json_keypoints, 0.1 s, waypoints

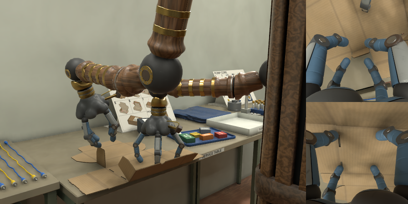R 491 -34 21, 0 0 -100, 70 72 0, 119, tips 0 -70 179, 70 0 179, 0 69 179, -70 0 179. L 618 133 113, -4 -34 -94, -94 -32 15, 59, tips 0 38 179, 41 0 179, 0 -40 179, -41 0 179. Base. Camera -329 709 442, 74 -65 -17, -66 -75 0
{"right": {"points": [491.1, -34.1, 140.9, 442.7, -83.7, 20.7, 539.9, 15.9, 21.1], "thumb": [0.0, -69.6, 179.2], "index": [69.8, 0.1, 178.8], "middle": [0.2, 69.2, 178.7], "ring": [-70.3, 0.0, 178.7]}, "left": {"points": [622.5, 174.2, 225.7, 580.9, 120.7, 119.0, 654.8, 145.7, 106.9], "thumb": [0.0, 38.1, 178.9], "index": [40.9, 0.0, 179.0], "middle": [0.0, -40.4, 179.0], "ring": [-40.9, 0.0, 178.7]}, "base": [0.0, 0.0, 0.000]}

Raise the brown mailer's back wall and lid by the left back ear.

{"right": {"points": [488.7, -33.6, 124.0, 441.6, -82.7, 3.3, 538.8, 16.2, 4.8], "thumb": [0.0, -70.3, 179.0], "index": [65.5, 10.8, 179.6], "middle": [-0.4, 68.4, 178.7], "ring": [-70.4, 6.2, 180.6]}, "left": {"points": [631.0, 168.9, 221.5, 592.9, 124.1, 111.7, 652.3, 152.5, 99.9], "thumb": [0.0, 31.4, 178.9], "index": [34.4, 0.0, 179.0], "middle": [0.0, -34.0, 179.0], "ring": [-34.4, 0.0, 178.8]}, "base": [0.4, 0.0, 0.000]}
